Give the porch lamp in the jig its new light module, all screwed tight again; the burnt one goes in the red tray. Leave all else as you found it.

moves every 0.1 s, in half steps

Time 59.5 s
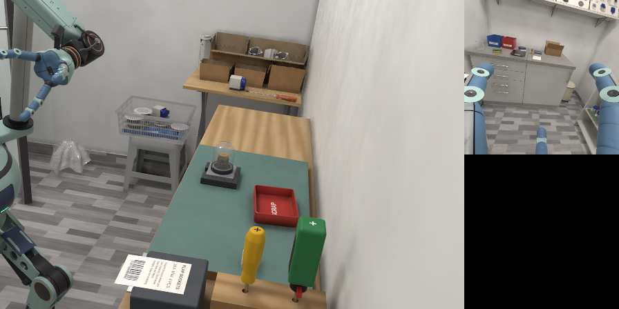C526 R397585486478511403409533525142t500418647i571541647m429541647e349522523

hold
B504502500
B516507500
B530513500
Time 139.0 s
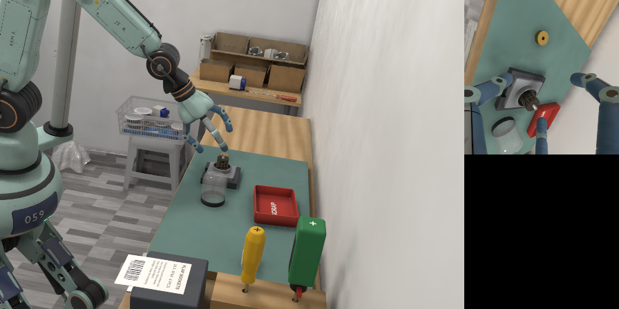C526 R502624526560580506579442479093t500445646i547528647m453527647e393524519

R495494484520530489500
R495494484520530489500
R493494485521530488500
R494494487521528488500
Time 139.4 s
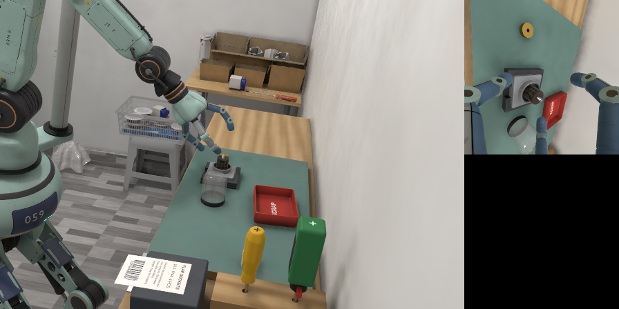C526 R501623522568574504566441453093t500445646i547528647m453527647e389523519

R494494487521528488500
R495494484521528488500
R495494484521526488500
R494494487523526487500
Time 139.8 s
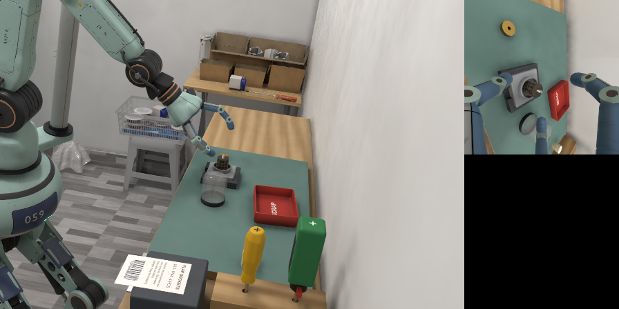C526 R500621519574567500549446432093t500445646i547528647m453527647e387523519

R496496488524524486500
R496496488524524486500
R496496488526524487500
R497496490523522487500
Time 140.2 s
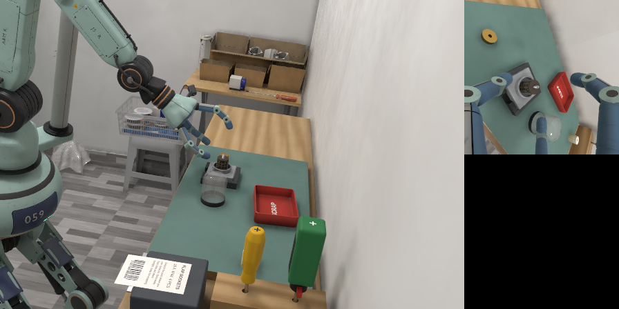C526 R499620517581559498530456415093t500445646i547528647m453527647e385522519

R498498494514514492500
hold
hold
R519524498t500507500i495497500m505497500
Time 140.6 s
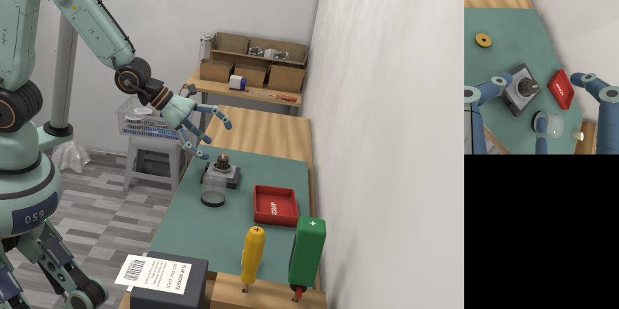C526 R500620516582557496525459412093t500445646i547527647m453527647e385522519

R539546497t500513500i490494500m510494500
R542548497t500512500i490494500m510494500
R532538498t500512500i490494500m510494500
R517524499t500511500i490494500m510494500
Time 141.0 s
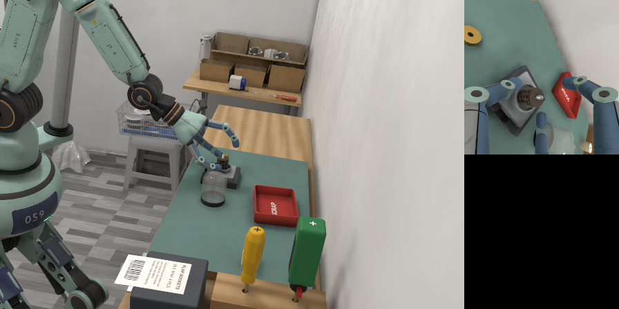C526 R507630515582558496525459412064t500461647i535521647m465520647e399526518

R510514500t500512500i489494500m511494500
R506506501t500512500i489493500m511494500
Rt500512500i489493500m511494500
R500500500t500512500i489493500m511494500
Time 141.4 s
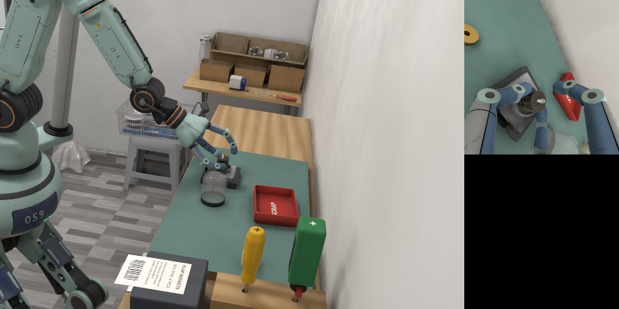C526 R508631516582557496525459412034t500476647i522513647m478513647e401527518

R500498500t500512500i488493500m511494500
R500488500t500501499i498499499m503498499
R500476500t500503497i497498497m506493495
R499462498t500507495i495497495m510491493
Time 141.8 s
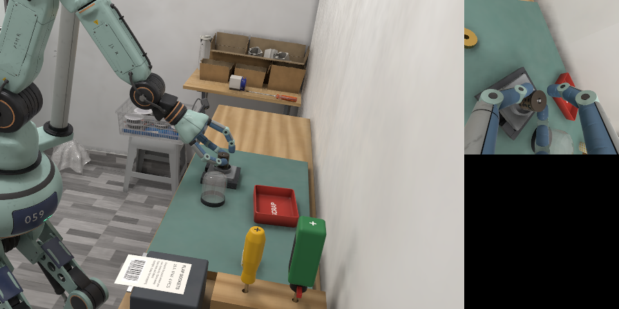C526 R508628515582557496525459412026t500477647i515508645m481513647e399526518

R499454498t500509496i494496496
R500454500i496498497m508492495
R503458497i498499499m507491496
R522472480500502503500
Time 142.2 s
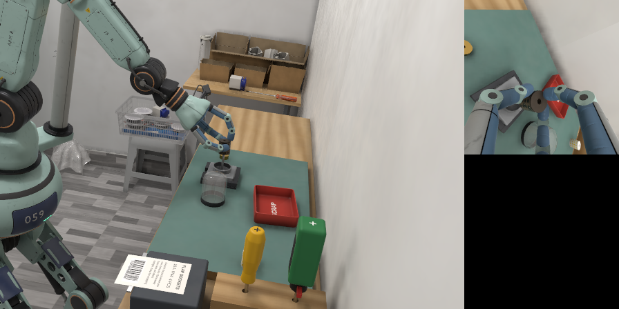C526 R509618515582557496525459412021t500478646i510506642m482514646e392524518

R544486459501506504500m506490496
R560506444501510504500
R570518436500512503500
R573522434500510503500m505489496
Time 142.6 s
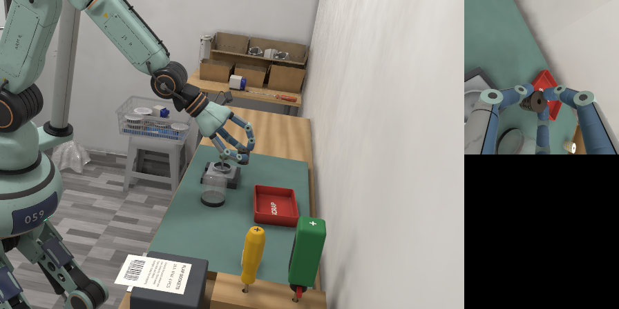C526 R523620503579560491520460410021t500478646i510505642m482513646e402527517

R571524432499510506500
R572524430501510504500
R570524431500510503500
R568522435500510503500
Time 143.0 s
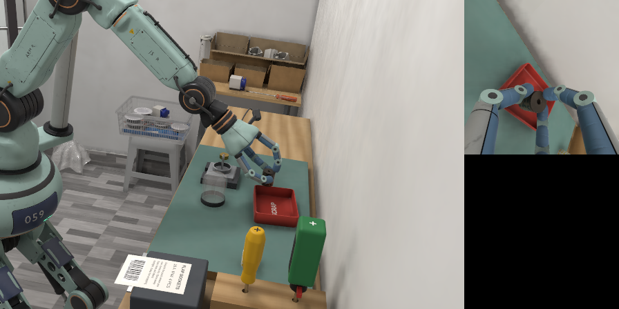C526 R538625488576563486515461409021t500478646i510505642m481513646e417536512

R561520441500508503500
R537512463
R512504486500502500500
hold
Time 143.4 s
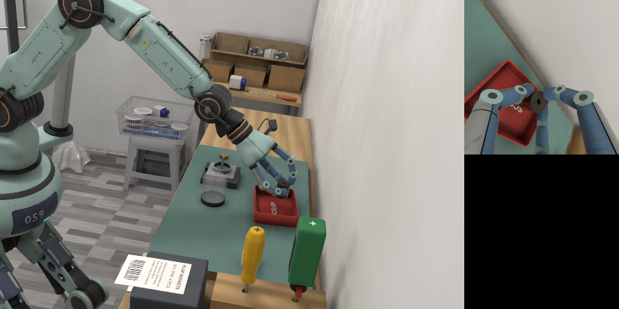C526 R545628482575565484513462409021t500478646i510505642m481513646e425541509

hold
R498522501
R495540504m505489496
R497540505
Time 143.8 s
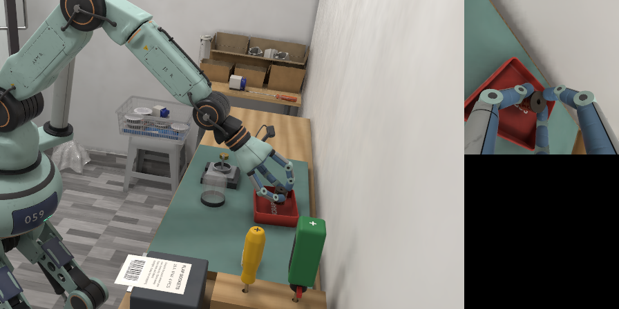C526 R544633482575564484513462409022t500478646i510505642m480512646e426543509

R498530504
R497522503
R498514501
R498508501
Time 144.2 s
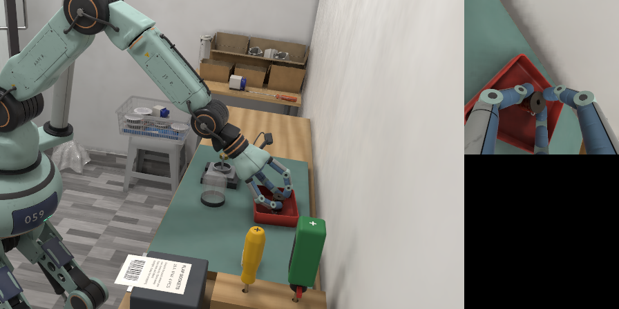C526 R544637483575564484513462409022t500478646i510505642m479512646e428544508

hold
hold
hold
Rt500504498m504495498
Rt500499500m501500500
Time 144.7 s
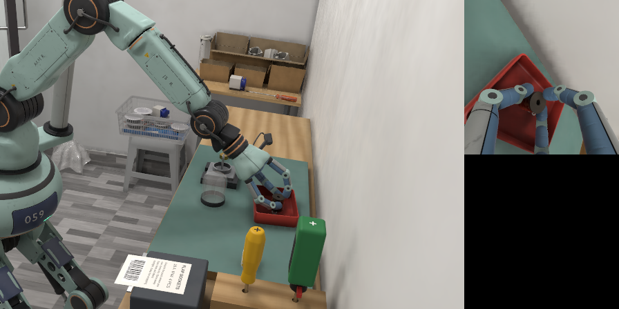C526 R543637483575564484513462409022t500478646i510505642m479512646e428544508

R500496500t500498500i502501500m498501500
R500492500t500496500i504502500m496501500
R500476500t500494500i510506502m494502500
R497462497i511507503
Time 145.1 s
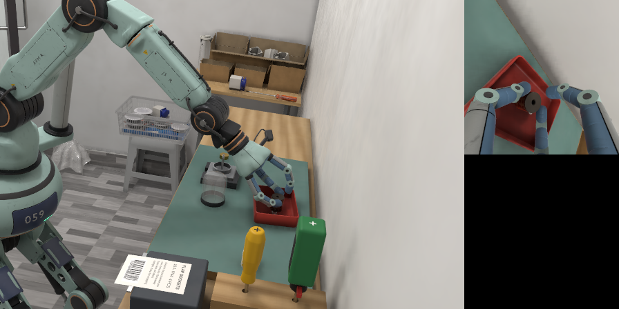C526 R543634483575564484513462409034t500472646i516509643m475514646e427543509

R484462474499504498500i510506503m499501500
R469470445499512496500i507504503
R454482424499516496500
R447490412499518496500
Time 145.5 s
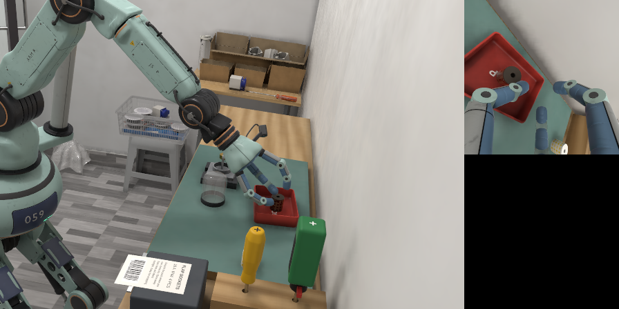C526 R536628470575562476504461408042t500470646i524514646m474515646e421539507

R444496404499520496500
R445496403499520496500i501501500
R444498401497520497500
R444496404497520497500
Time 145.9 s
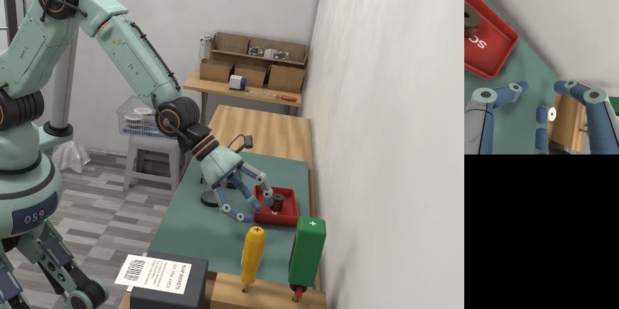C526 R524627449572559465489460409043t500470646i525515646m474515646e416537503

R445496409497520497500
R453496419496518495500
R473498450497512497500
R491500482
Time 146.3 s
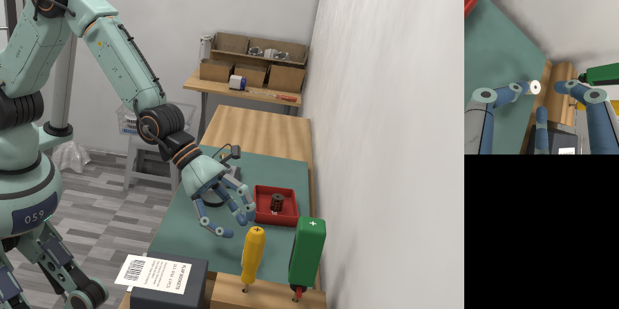C526 R516626436570557457478459411043t500470646i525515646m474515646e414537500

hold
R499500498
hold
hold
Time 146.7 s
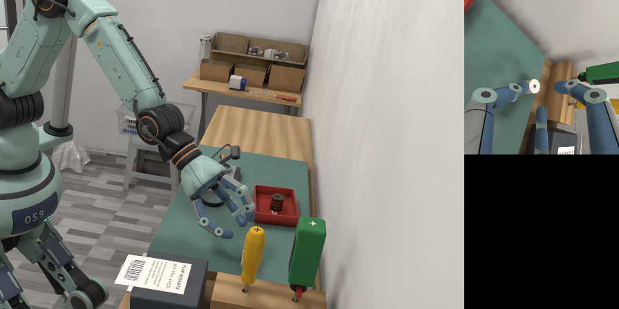C526 R516626435569557456478459412043t500470646i525515646m474515646e414537500

R517520489t500494500i506503500m494503500
R531540478
R534544475
R528534480500502500500m498501500
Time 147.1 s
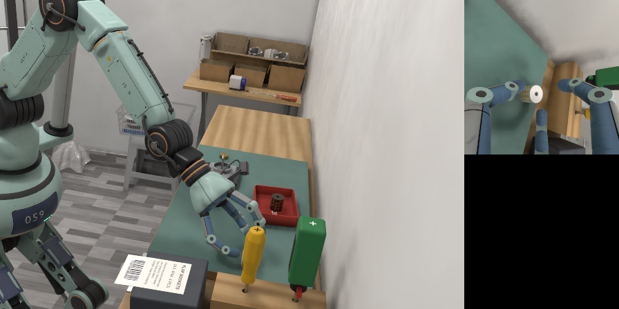C526 R522634431569557456478459412055t500465647i531518646m469518647e419542496

R517524486
R511518491
R506508495
hold
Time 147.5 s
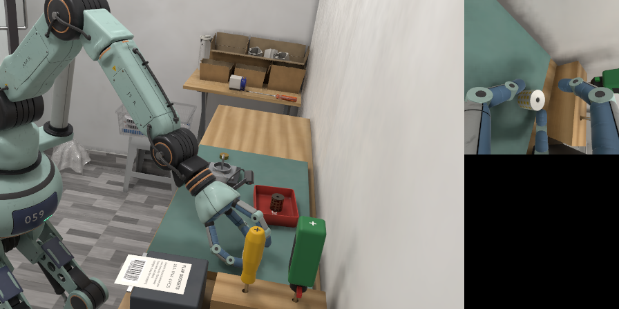C526 R524637429569557456477459412056t500464646i531518646m469518647e423546494

R500500500
hold
Rt500506500i495497500m505497500
Rt500512500i490494500m510494500
Rt500512500i490494500m510494500
Rt500512500i490494500m511494500
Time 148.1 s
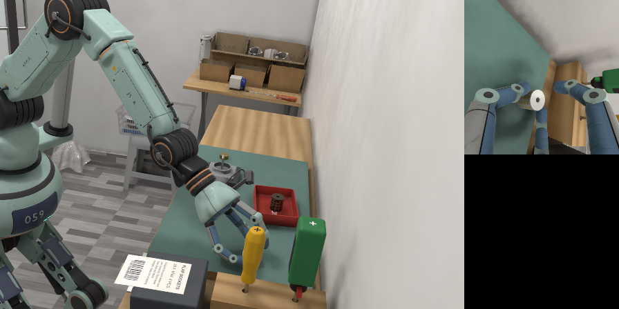C526 R524637429569557456477459412037t500475647i523513647m477513647e423546494

Rt500512500i489494500m511494500
Rt500501499i497498500m502498499
Rt500503498i498499498m506494496
Rt500506496i496498496m510490493
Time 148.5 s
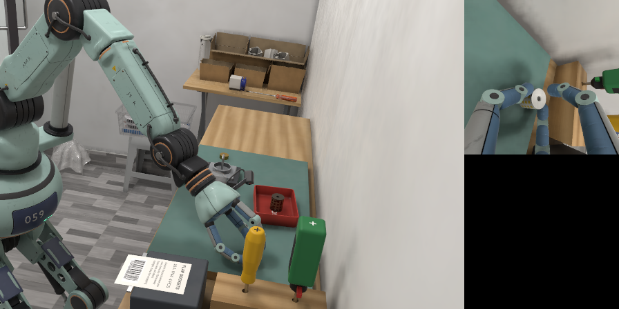C526 R524637429569557456477459412028t500477647i516509646m480513648e423546494

R500498500t500509496i493496496m510491494
R500488500i495497497
R500476503t500509496m507490496
R496460521500496500500
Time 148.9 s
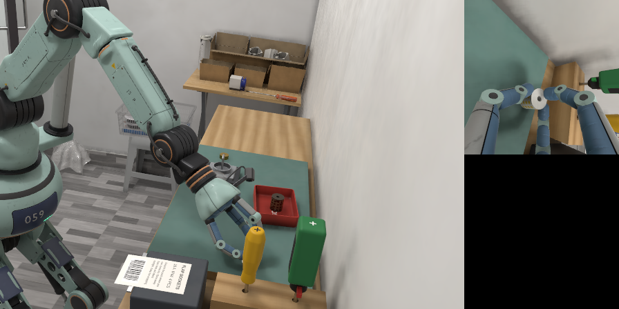C526 R524635430569557456477459412021t500478647i510506642m482514646e422545495

R491450543498492501500
R485456568498490501500
R483468588501488502500m506488495
R482476596501486502500
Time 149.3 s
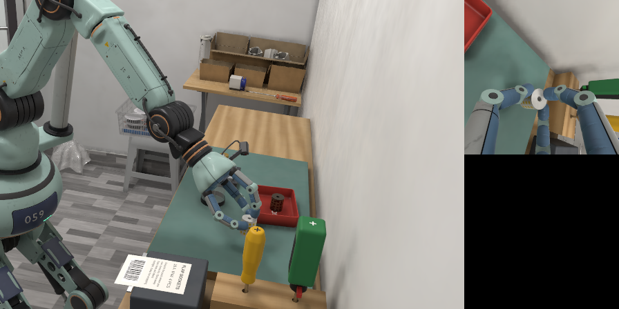C526 R521625443572557460484458411021t500478646i510506642m481514646e414537502

R482480599501484502500
R483482601500484500500
R483482601500484500500
R483482601501482502500
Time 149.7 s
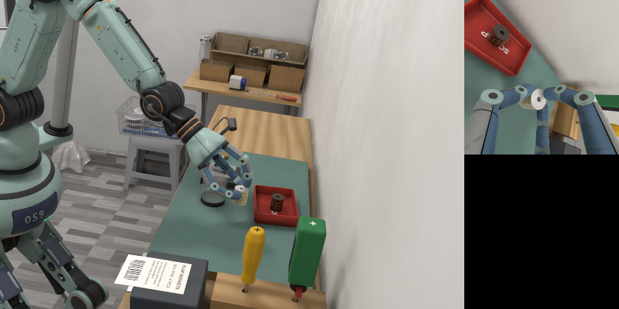C526 R517621465576557469494458409022t500478646i510506642m480513646e406530510

R483482601503482500500
R483482601503480500500
R483482601501480502500
R483482601500480500500
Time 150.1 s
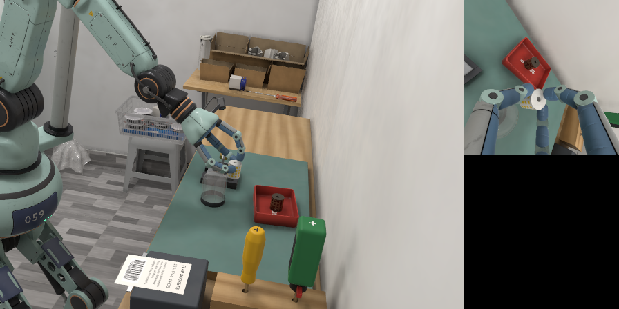C526 R513617487579558480507459409022t500478646i510506642m480513646e397526515

R482484602502478499500
R482486602502478499500
R484492598503480500500
R490512580501482502500
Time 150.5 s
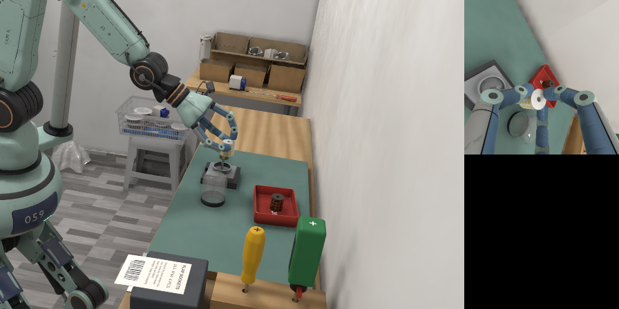C526 R509614508582557492520459411022t500478646i510506642m480513646e389523518

R494528553500486500500
R497522528m507488495
R499508511
hold
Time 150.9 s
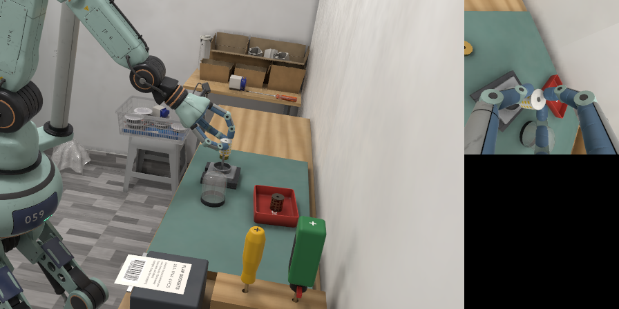C526 R508618515582557497526459412022t500478646i510506642m480512646e391524518

hold
R500506500
R498510501
R498510501
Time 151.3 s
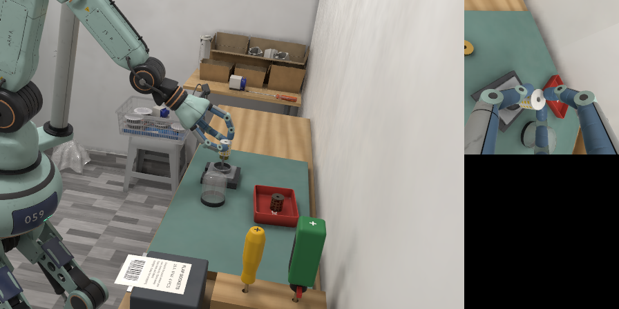C526 R508619515582557497526459412022t500478646i510506642m479512646e392524518

R500510500
R500510500
R500510500
hold
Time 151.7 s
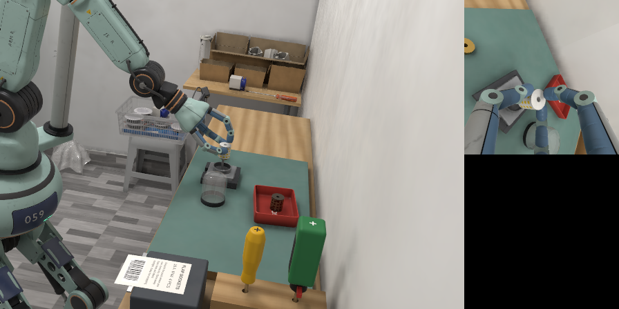C526 R508621516582557497526459412022t500478646i510506642m479512646e393524518

R500502500
hold
hold
R500516500
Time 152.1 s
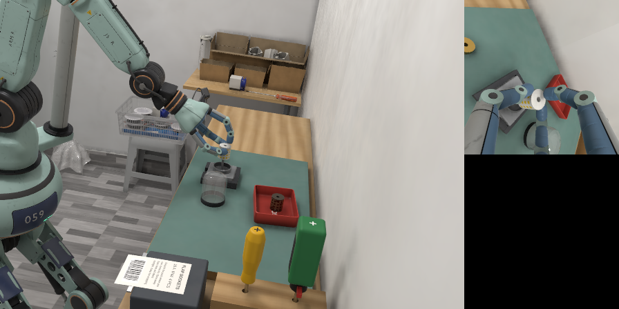C526 R508621516582557497526459412022t500478646i510506642m479512646e393524518

R500530500
R500538500
R500536500
R501528502
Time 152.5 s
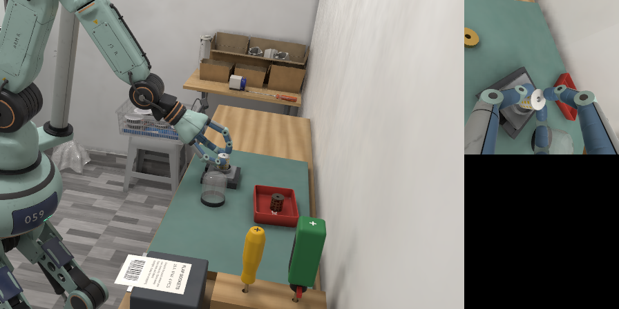C526 R508629516582557497526459412022t500478646i510506642m479512646e399526518

R501520502
R500510500
hold
hold
R500502500t500506497m506493497
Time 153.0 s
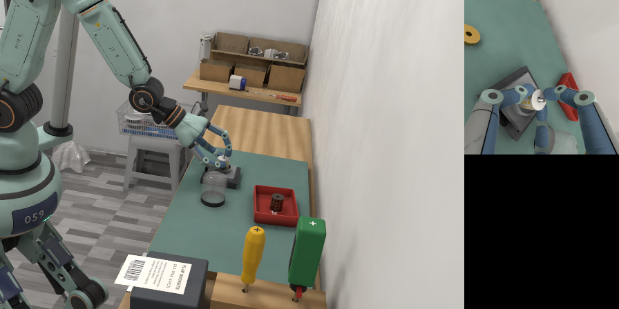C526 R508631516582557497526459412022t500479646i510506642m479512646e401527518

R500500500t500502499m502497499
R500496500t500499500i501501500m499500500
R500492500t500497500i503502500m497501500
R500478500t500495500i505503501m496502500
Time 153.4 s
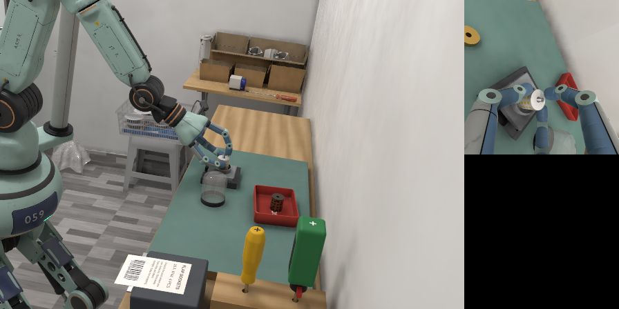C526 R508629516582557497526459412027t500476646i512507642m477514647e400526518

R500466500500498503500t500483500i519511503m485508500
R501460502498496514500t500473500i529517504m477513500
R502460506498494527500t500477500i527516503m481510500
R503464520498490532500i518510502
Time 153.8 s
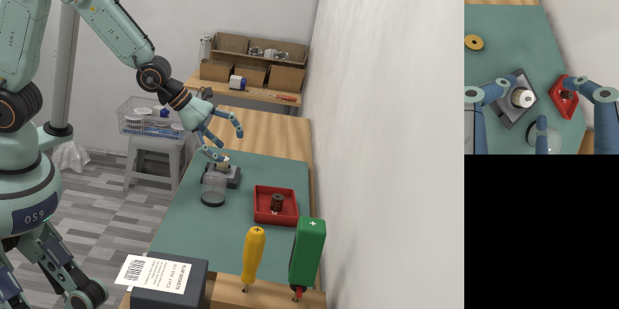C526 R508621517574568500534462414082t500450647i540523646m456525647e394524518

R502472534499486531500i509505500
R504482546499484531500
R504494550498486530500
R504506550497486531500
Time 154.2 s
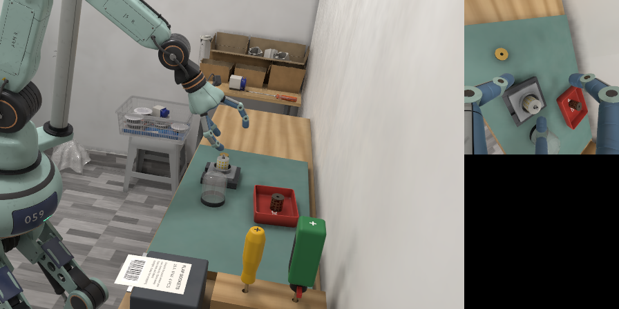C526 R508619527556583505551471419089t500447646i545526646m454526647e395525519

R504512550497484531500
R504514550497484531500
R505516547495486529500
R505522547494486531500
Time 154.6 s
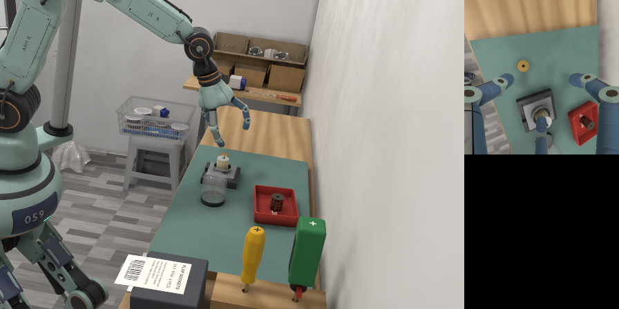C526 R508622538535593507565481427089t500447646i546526646m454526647e405528521

R504528546494486531500
R504534540494488531500
R506540533492490532500
R506542523489492532500
